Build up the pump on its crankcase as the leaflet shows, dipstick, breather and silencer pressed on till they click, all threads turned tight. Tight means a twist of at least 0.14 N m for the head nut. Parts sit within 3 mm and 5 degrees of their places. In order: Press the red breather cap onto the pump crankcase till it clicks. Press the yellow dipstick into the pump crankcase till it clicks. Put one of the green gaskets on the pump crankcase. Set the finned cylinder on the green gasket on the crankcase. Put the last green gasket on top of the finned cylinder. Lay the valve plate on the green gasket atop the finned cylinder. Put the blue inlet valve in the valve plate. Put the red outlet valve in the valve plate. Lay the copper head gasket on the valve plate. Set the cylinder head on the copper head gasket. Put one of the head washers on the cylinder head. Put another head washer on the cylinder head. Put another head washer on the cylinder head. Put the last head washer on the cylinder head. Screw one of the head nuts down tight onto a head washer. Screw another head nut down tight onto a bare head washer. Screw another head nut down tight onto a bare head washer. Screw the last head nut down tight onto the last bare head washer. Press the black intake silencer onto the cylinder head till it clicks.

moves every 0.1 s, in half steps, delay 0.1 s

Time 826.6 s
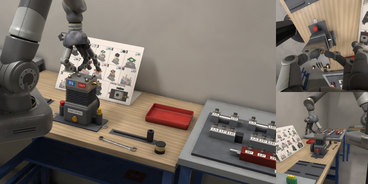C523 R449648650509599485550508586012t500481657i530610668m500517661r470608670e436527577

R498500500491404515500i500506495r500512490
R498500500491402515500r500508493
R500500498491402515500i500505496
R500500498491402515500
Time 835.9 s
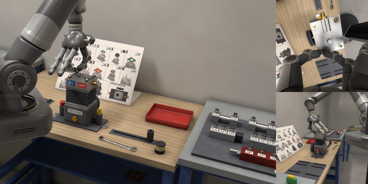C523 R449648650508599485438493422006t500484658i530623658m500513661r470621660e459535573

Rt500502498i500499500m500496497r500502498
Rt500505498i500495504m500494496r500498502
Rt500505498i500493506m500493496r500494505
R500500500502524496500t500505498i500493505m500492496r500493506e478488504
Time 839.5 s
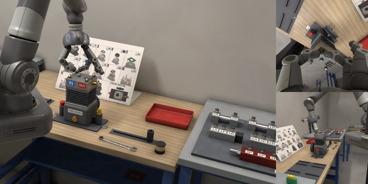C523 R449648650508598485589499546011t500481658i530595676m500515661r470601674e433526578

R498498500493402515500i500517491m500501499r500514490
R500498500491402515500i500520487r500511492
R500500500491402515500i500515488r500512491e522504498
R498500500491404515500i500511491r500510492
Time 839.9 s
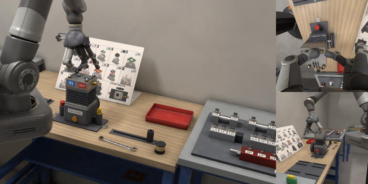C523 R449648650509599485533511594013t500481658i530615665m500517660r470615665e437527577

R500500500491404513500i500507494r500507494
R500500500491402515500r500503497
R500500500491400515500r500504496
R500500498491400515500
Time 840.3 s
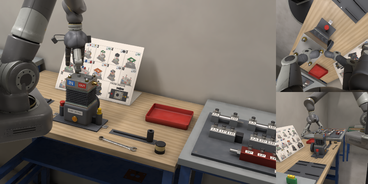C523 R449648650509599486459517589013t500481658i530624658m500517660r470621660e441527576

R498500498491400515500r500505496
R498500498491398515500
R500500498491398515500r500503497
R500500498491398515500
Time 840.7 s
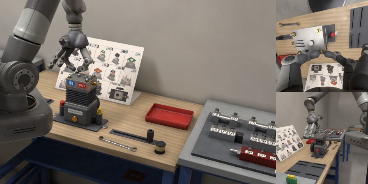C523 R448648650509599486407513533013t500481658i530624657m500517660r470625657e444528575

R500500500491398515500e530510495
R500500500491398515500
R502500498491400515500
R502500498489400515500e558526495
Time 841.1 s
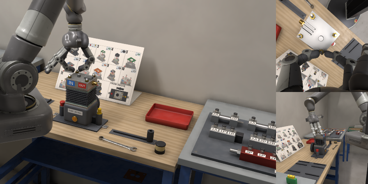C523 R448648650508599486410501457013t500481658i530624657m500517660r470625657e450530574

R500500498493422513500e570532494
R504500500497464506500
hold
R496500502500500500500
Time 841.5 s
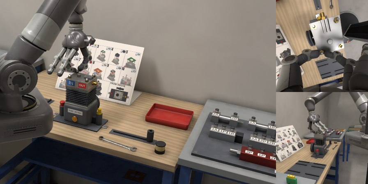C523 R449648649508599485438493422013t500481658i530624657m500517660r470625657e459534573

hold
hold
Rt500505500m500495500
hold
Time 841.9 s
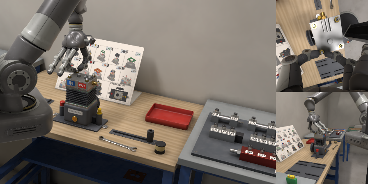C523 R449648649508599485438493422013t500481658i530624657m500517660r470625657e459535573

Rm500495500
R500500498t500499500m500495500
Rt500500499m500497498r500499501
Rt500503498i500496503m500495497r500495504
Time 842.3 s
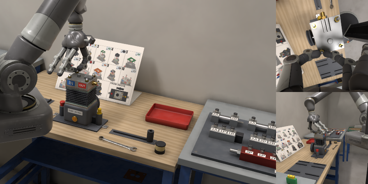C523 R448648649508599485438493422006t500483658i530624657m500512661r470625657e459534573

Rt500505497i500493506m500493495r500493506
Ri500492506r500492506
R500500500502522496500t500506497i500492506m500492495r500492506e476490502
R500500500505564489500i500492506m500492496r500492506e440474508
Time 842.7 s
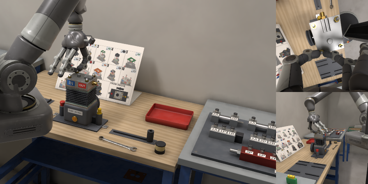C523 R449648649508599485437493423006t500483658i530617663m500512660r470617663e457534573

R498500500509594485500i500492505r500492505
R498500500509600485500i500492505r500492505
R500500500509598485500i500492505r500492505
R500500500509598485500i500492505r500492505
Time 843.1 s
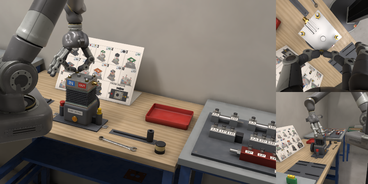C523 R448648650508599485402505480005t500483658i530607670m500512660r470607669e448530575

R500500500509598485500i500492504r500492505
R500500500509598485500i500492504r500492504
R500500500509598485500
R500500500509598485500
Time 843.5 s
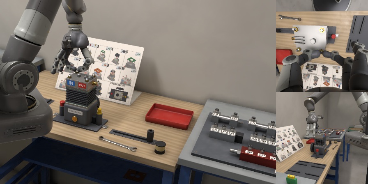C523 R448648650509599486416515553005t500483659i530597675m500512660r470598675e443528575

R500500500509598485500
R500500500509598485500
R500500500509598485500
R500500500509598485500
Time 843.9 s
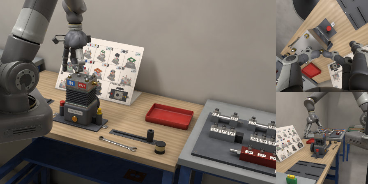C523 R449648650509599486477516596005t500483658i530596676m500512660r470596676e439527576

R500500500509598485500
R500500500509598485500
R500500500509598485500
R500500500509596485500
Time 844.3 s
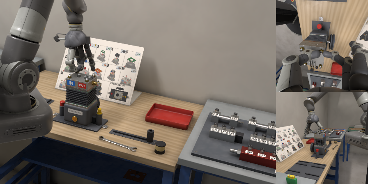C523 R449648650509598485550508586005t500483658i530596676m500512661r470596676e435527577

R500502500509596485500
R500502500509598485500
R500500500509598485500
R500500500509596485500
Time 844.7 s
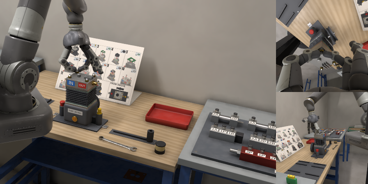C523 R449648650509598485596496529005t500484658i530596676m500512661r470596676e432526578

R500500500507572489500
R500500500504532496500
hold
hold
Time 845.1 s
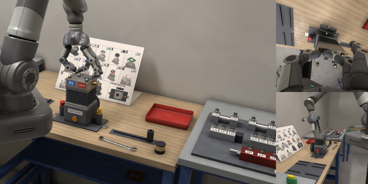C523 R449648650508599485599490487005t500484658i530595676m500513661r470596676e430526578

R500500500498496500500t500503498i500499500m500494496r500499500
R500500500498488502500t500501500i500499500m500498499
R500500500497454506500t500499500i500501500m500501500r500501500
R500500500493420511500t500497500i500501500m500502500r500501500
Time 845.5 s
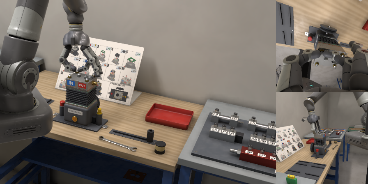C523 R449648650508599485599491495006t500484658i530594676m500513661r470595676e431526578

R500502500491404515500t500496500m500504500
R500502502491400515500t500498500
R500500500491398515500i500513493m500503500r500513493
R498498500491400515500i500517490m500501499r500518489
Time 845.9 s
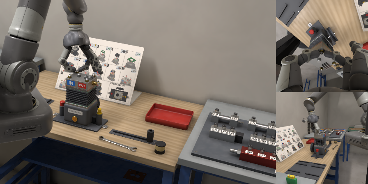C523 R449648650509598485577503564012t500481658i530596676m500516661r470597676e434527578

R500500500491402515500i500516490r500518489e522504496
R500500500491402515500i500516489r500515489
R500500500491400515500i500512491r500511492
R498500500491400515500i500508493r500507494
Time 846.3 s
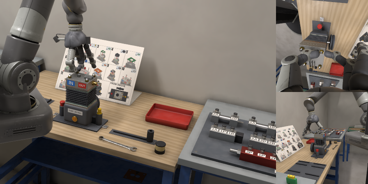C523 R449648650509599485511514598013t500481658i530619662m500517660r470619662e438527577

R498500500491400515500i500503497r500504497
R500500498491400515500i500503497
R500500498491402515500i500503497r500504496
R500500498491402515500r500503497
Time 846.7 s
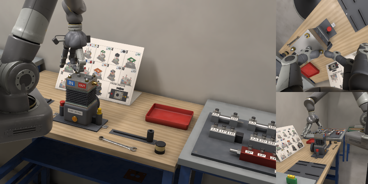C523 R449648650509599486439517577013t500481658i530619662m500517660r470623659e441528576

R500500500491400515500i500503497
R500500498491404515500i500503497r500503497
R500500498495438509500i500503497
R500500500498478502500
